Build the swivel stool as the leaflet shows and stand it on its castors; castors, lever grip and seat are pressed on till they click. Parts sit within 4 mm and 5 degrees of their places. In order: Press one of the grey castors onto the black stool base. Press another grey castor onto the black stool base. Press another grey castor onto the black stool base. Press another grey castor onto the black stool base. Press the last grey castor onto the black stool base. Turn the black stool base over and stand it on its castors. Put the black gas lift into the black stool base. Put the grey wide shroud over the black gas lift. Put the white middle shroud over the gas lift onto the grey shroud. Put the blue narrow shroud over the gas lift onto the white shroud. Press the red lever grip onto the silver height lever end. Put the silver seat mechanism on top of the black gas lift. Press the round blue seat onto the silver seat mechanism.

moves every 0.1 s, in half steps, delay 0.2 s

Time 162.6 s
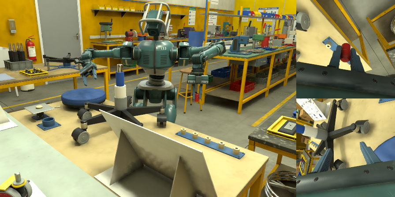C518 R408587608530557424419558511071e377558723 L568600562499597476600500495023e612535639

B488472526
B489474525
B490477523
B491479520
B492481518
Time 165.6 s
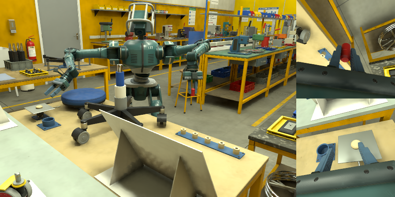C518 R346605590444551435425501566062e354555693 L567600586503597476599500512023e598535666

hold
hold
hold
R486514509500502500500
R470530512500504500500
R464548500
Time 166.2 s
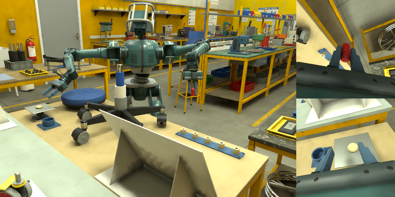C518 R343607590441550437427500568062e354555693 L567600586503597476599500512023e598535666

R466554480
R472548474
R478536478
R483528481
R483524483
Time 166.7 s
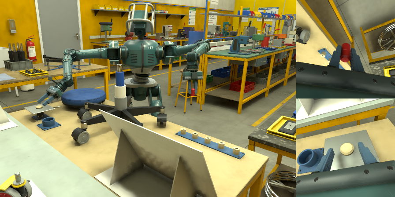C518 R335618586440550437428500569062e356556686 L567600586503597476599500512023e598535666

R490514489
hold
hold
R501506502502500499460
R501506502502500499460
R501506502503500501460
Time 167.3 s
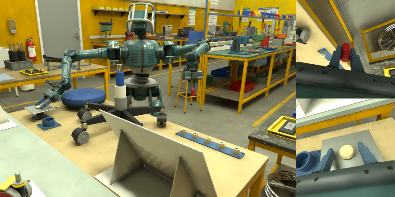C518 R333621584440550437428501569062e357557683 L567600586503597476599500512023e598535666

R501506502503500501460
R501506502502500499460
R502506499502500499490
R502506499502500499490
R502506499502500499490
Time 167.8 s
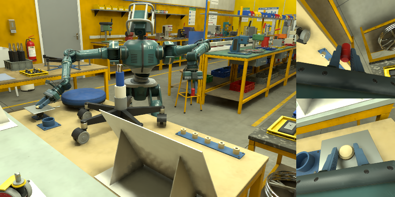C518 R332621584440549437428500569039e357557683 L567600586503597476599500512023e598535666

hold
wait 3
R502478499 L484492501490502501500
R506448498 L465482504479504501500
R523418492500496500500 L448470508466506501500
R547410488498492501500 L436464512459506504500
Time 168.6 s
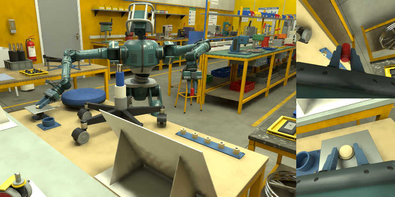C518 R333617584440551438428499569039e356556685 L564598586502595469599501510023e599535668

R567410481497490499500 L426462513453508504500
R571408479499492498500 L422458514451508504500e511486519
R577408477500490500500 L421456517450508503500
R579410477498488501500 L423456516452508502500
R579414479498488501500 L423456516452506502500
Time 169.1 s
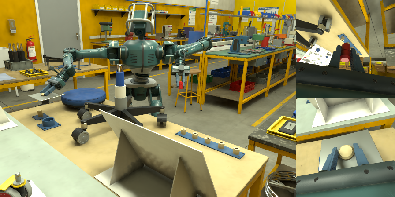C518 R349595580446552434423500563039e355554686 L545588589497574433600506502023e603531674

R581414478498490501500 L423454516450506503500
R583416475500490500500e515474463 L421452517450506503500
R585420477500488500500e517468458 L422452519449506501500
R585422477498488501500e519468457 L422452519449504501500
R587428476498488501500 L422452521449504501500
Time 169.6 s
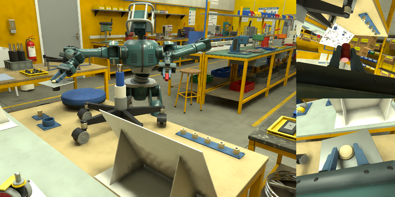C518 R370574574453552429417500555039e358548678 L524576594492538408600506494023e598535667

R589428475498488501500 L423450523449504501500
R591430477500486500500 L424452524449504501500
R593430476499486498500 L428454523451504500500
R593434474497488499500 L436458522456502501500
R595440475498486501500e545460453 L450468520466502499500e439504470
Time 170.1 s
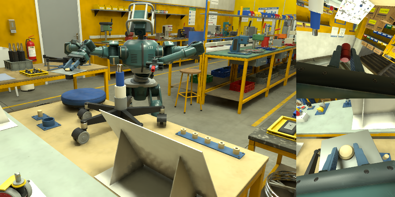C518 R394556568462553424411500545039e366540665 L504563600488494401599502488023e581540652

R597442475498486501500e549458453 L465478514477500500500
R600444476498486501500e554462454 L484488508
R601448475498486501500e556466455
R603454475498486501500e560468458 L502500499500502500500
R605456474498484501500e564470459
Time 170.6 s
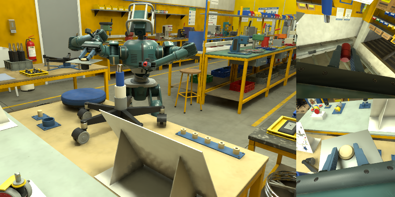C518 R419542561471552420406500534039e380531652 L496558603488476404599500487023e571540648

R607462473498484501500e567474462
R607466473497486499500e572480462
R610472474496486499500e575482465
R608478475496484501500e574484470
R592484478498486501500e566488477
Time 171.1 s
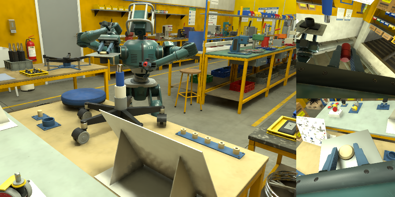C518 R448533553482551416402501521039e398524642 L496558602487476404599500487023e572540648

R569488484498490501500e550494485
R537492491498494501500e527498493
Re508496499
hold
hold
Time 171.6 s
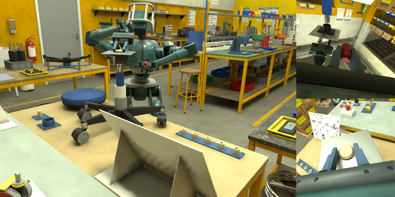C518 R463531550489551414401500513039e410522638 L496558602487476404599500486023e572540648

hold
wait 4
R501510510497502499500 L476498498
R503522514495502498500 L451498494
R500528511 L435498491500498500500
R499524504 L431498490
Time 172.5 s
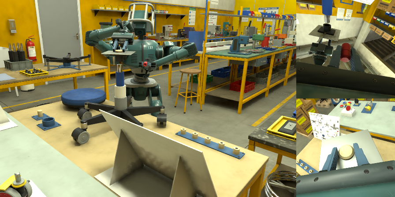C518 R463533551488550414401501514039e408523638 L493558602487476404599500486023e567541646

R501524504 L429496491
R501526502 L432498492
R501526502 L440498493
R501524502 L451498494e454500497
R501512502 L473498497
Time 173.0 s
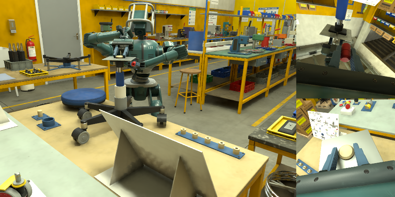C518 R463540551488549414401501514039e406527637 L475557599488476404599500488023e550544643

hold
hold
hold
L494486489
L490474476498500501500
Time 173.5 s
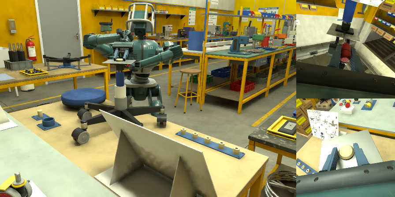C518 R463543551488549413401501514039e406528637 L470557598488476404599500487023e547544642

L490476472
L492488477
L495496480
L498498482
L498500482
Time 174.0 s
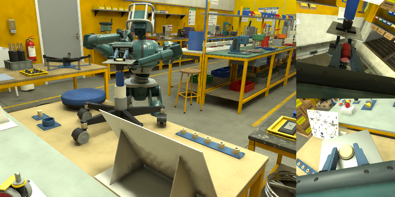C518 R463543551488549413401501514039e406528637 L468553593488475404599500487023e546542643

L498500482
L496500476
L496500472
L496500470
L496500472499500498500
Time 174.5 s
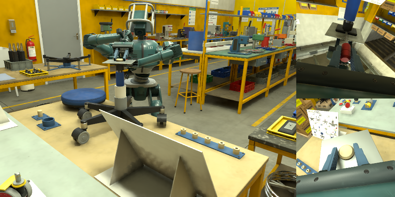C518 R463543552488549413401501514039e406528637 L467553587488475404599500487023e545543642

L498500482
hold
hold
L503500497
L505500502
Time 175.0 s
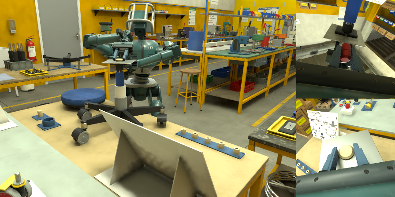C518 R463543551488548413401501514039e406528637 L466553584487474404599500487023e545544642

L503500503
R501502502 L503500503
L501500504
L501500504
hold
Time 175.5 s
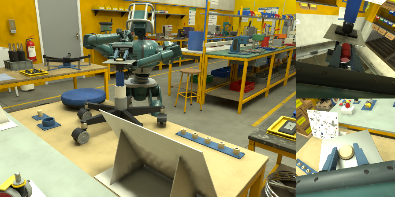C518 R463543552488549413401501514039e406528637 L467553584487475404599500487023e545543642

hold
R499504498502500499518 L501500502500500500522
hold
hold
hold
L500500500
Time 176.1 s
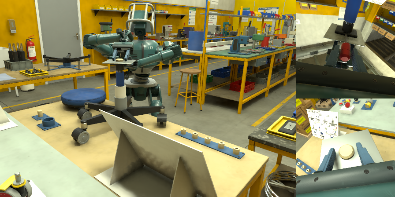C518 R463543552488549414401501514057e406528637 L467553585487475404599500487041e546543642

hold
R500494506 L501500516
R502476518 L506500547e503490501
R505454532 L515486562
R507440544 L531460557
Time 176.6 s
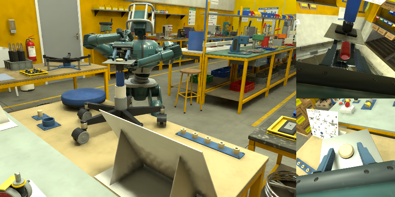C518 R463541553488549414401501514057e406526638 L467553589487475404599500487045e546543643

R506442542 L554452538
R503454533 L581462520
R503470520 L600486507
L608506505e604492530
L608518505e599498535
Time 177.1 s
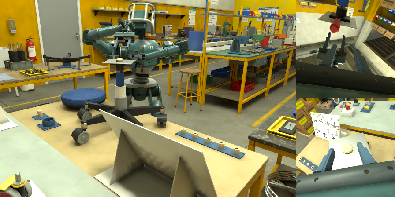C518 R464528563489549414401501514057e405520641 L484545598487475404599500487045e563536646

R500500500 L606526505e595504541
L606532505
L603536504
L601540505
L599542506e580522565
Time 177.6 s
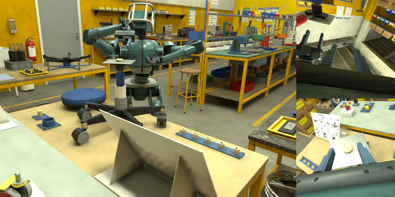C518 R465528563489549414401501514057e405520641 L512552600487475404599500487045e589538658

L599544506e576518571
L599544506e575538582
R500500500 L599548506e569552588
L599550504e566556598
L599548504e550548595
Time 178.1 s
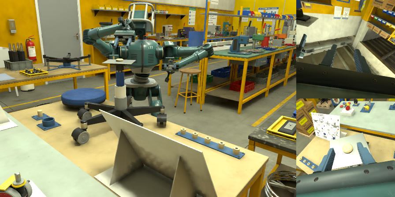C518 R465528563489549414401501514057e405520641 L538563602487475404599500487045e610547678

Re500500500 L597552506e541540592
L596552507499500498500e526530582
L595554505e521518571
L586550504e511510551
L567542504e508512540
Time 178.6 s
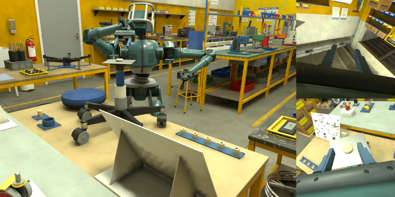C518 R465528563489549414401501514057e405520641 L564577603487475404599500487045e620556701

L544528504
L522512501
hold
hold
hold
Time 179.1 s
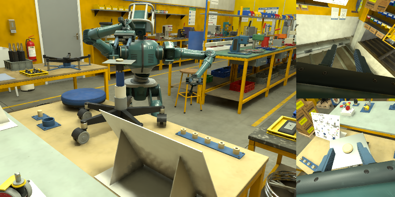C518 R465528563488549414401501514057e405520641 L574583604487475404599500487045e621558707

B499501499
B498504497
B495508495
B492513491
B490517488
B488521485
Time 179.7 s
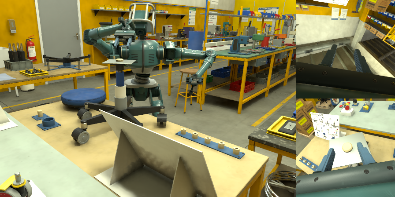C518 R465528565487549414401501515057e407520644 L575583604486475404599500485045e623558707

L500502500 B486525483
B484529480
B482531478
B481533476
B480536475
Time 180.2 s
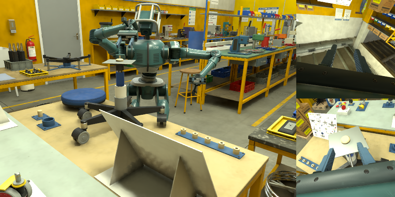C518 R467528576482549415402501522057e414520659 L579583608480475405598500479045e635558707

B479538474
B478539473
B478539472
B478539472
B478539473
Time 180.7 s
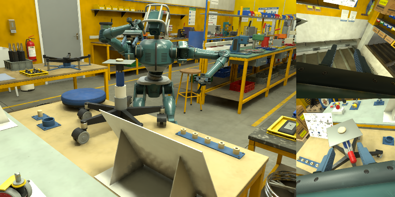C518 R472528592473549417405501531057e427520679 L586583612470475408595500469045e651558706

B478538474
B479537475
B481535476
B482532478
B484528479
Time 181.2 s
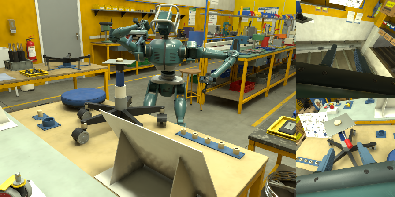C518 R478528607466549420408501540057e442520698 L594583616462475411592500460045e667558703

B485525482
B487522484
B489519487
B492514490
B495509494
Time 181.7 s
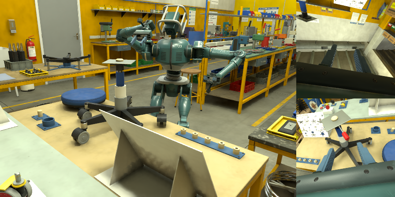C518 R482528617460549423411501546057e452520710 L599583618456475414589500455045e678558700

B497505497
hold
hold
hold
R486522513494506494519
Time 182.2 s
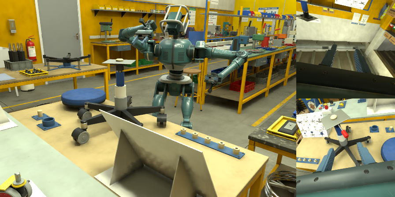C518 R483528618459549423412501547057e454520712 L600583619455475414589500454045e680558700

R472544529485514488500
R455564541479520482500
R449576548476522479500
R446580553473522478500
R446580553471522478500
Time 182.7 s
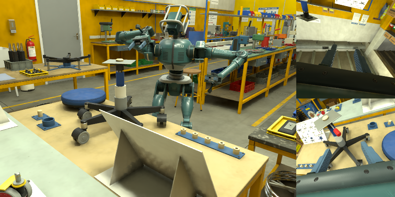C518 R475540626455544422420518557076e444528718 L600583619455475414589500454045e680558700

R446580553471522478500
R446582553471520478500
R448580552471520478500e463552551
R448580552471520476500e468548554
R448580552469518477500
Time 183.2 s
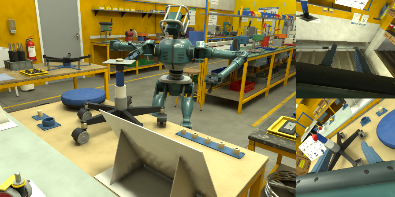C518 R461562640448533421438549561076e432544731 L600583619455475414589500453045e680558700

R446580553469516477500
R446580553469516477500
R448580552469516477500
R448580552467514478500
R448580552467514480500
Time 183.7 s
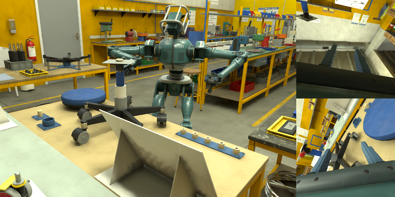C518 R447583653441522422461576551076e425557747 L600583619455475414589500454045e680558700

R446580553467512478500
R448580552467512478500e497516535
R447580555465512478500
R448578552465510478500
R448580552465508478500
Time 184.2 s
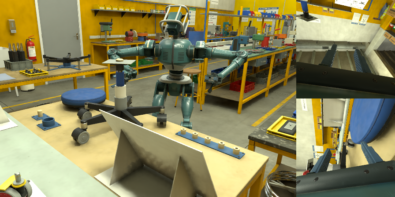C518 R433605667435510424482594528076e424563758 L600583619455475414589500454045e680558700

R452576551467506480500
R461564541473506482500
R471546531478504486500
R484524516
R494508506
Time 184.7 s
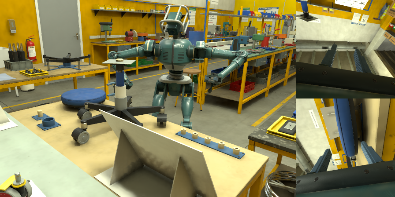C518 R421622679432500427499600501076e425569760 L600583619455475414589500454045e680558700

R500502500500502500500
hold
hold
hold
hold
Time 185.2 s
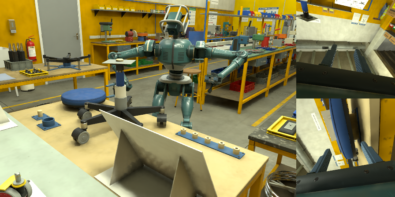C518 R420624680432500427500600500076e425570760 L600583619455475414589500454045e680558700

R480500486
R462500471
R455500461
R458502458
R460500459
R463500460
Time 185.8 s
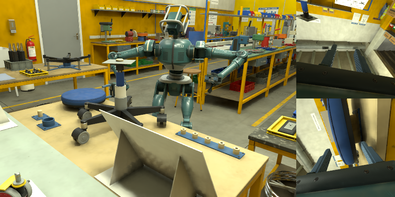C518 R412624672431500427500600500076e425570758 L600583619455475414589500454045e680558700

R466500463e502498480
R472502469e502496480
R483502483
R494500494
hold
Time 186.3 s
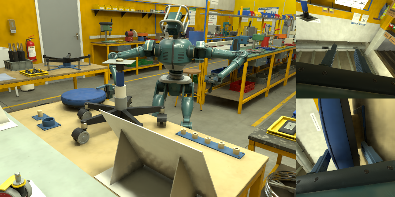C518 R404624664431500427500600500076e426570754 L600583619455475414589500454045e680558700

R502500499500500500460
R500500500500500500460
R500500500502500499460
R500500500500500500460
R500502500500500500460
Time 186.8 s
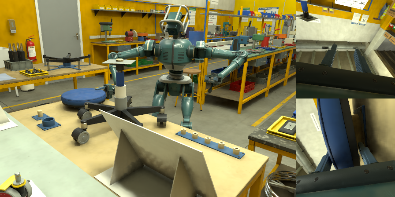C518 R404623664431500427500600500054e426570754 L600583619455475414589500454045e680558700

R500502500500500500490
R500502500500500500490
R500502500500500500490
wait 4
R500474500
R502446499
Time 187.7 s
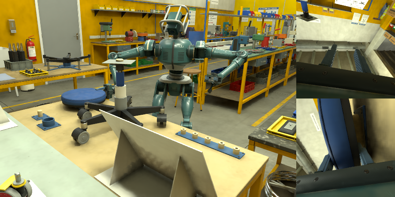C518 R404623664431500427500600500053e426570754 L600583619455475414589500454045e680558700

R506414492
R509392484
R513386476
R519388474492498507500
R524388471
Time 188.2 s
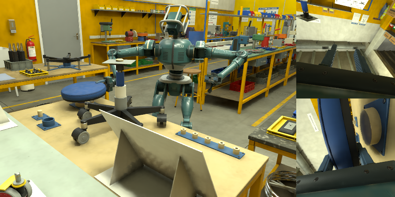C518 R406605661431504427503600503053e424562762 L600583619455475414589500454045e680558700

R525388468492498507500
R525390468492498507500e499482490
R527390467e499478484
R530392464492496507500
R531392462
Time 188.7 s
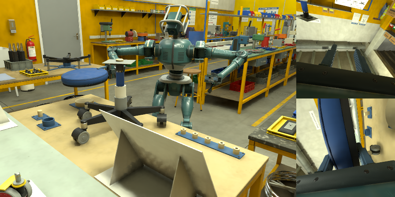C518 R413577653433504426503600503053e423557762 L600583619455475414589500454045e680558700

R534396458
R536396458492498507500
R539400453492496507500
R542402449492496507500
R547410446492496507500e516468437
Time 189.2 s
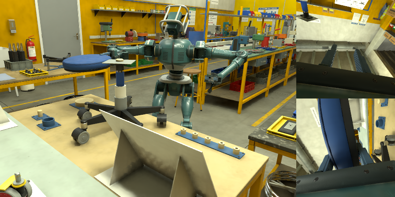C518 R422552642435503424502600502053e424552751 L600583619455475414589500454045e680558700

R552416442492494507500e521466433
R554422437
R559432433491496505500
R565450426491494505500
R568458421492492507500
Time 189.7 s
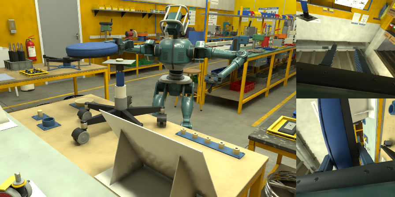C518 R435532626437502422501600501053e431543732 L600583619455475414589500454045e680558700

R572474420494494506500
R574488419493494505500e558490425
R573500417493494505500e563494427
R571504418493494505500e567502432
R571512418494494506500e572508434
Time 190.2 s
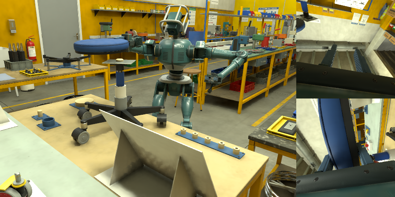C518 R454527604441500419501600500053e446540711 L600583619455475414589500454045e680558700

R573516417494494506500e577512441
R573512417493494505500e588512442
R570508422493494505500e592512449
R560504435494494506500e587510457
R544500451494496506500e571508473
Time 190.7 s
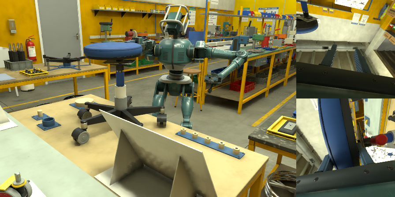C518 R472531582445500416500600499053e469542695 L600583619455475414589500454045e680558700

R522494473
R508492493
hold
R497494503491500505500
R498494501489500506500
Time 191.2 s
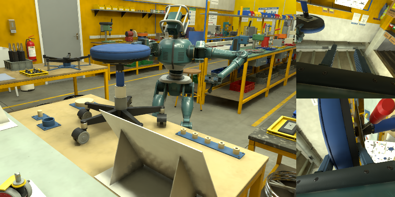C518 R479532575447499415500600499053e479542691 L600583619455475414589500454045e680558700

hold
R501494502493500505500
R501492502494500506500
hold
R499496503
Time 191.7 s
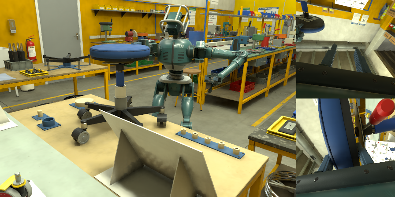C518 R478532575447497415498600497053e479543691 L600583619455475414589500454045e680558700

R498506501491500503500
R493516498
R493520498
R498516501497502503500
R503510503502502499500
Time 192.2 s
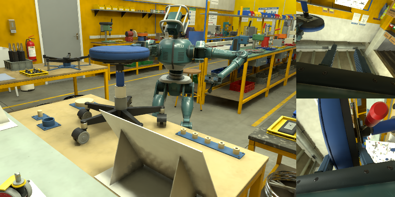C518 R477536574447495415498600496053e478545691 L600583619455475414589500454045e680558700

R503510501509500495500
R498512501513500493500
R499516503514500491500
R501518502
R500518500511500494500
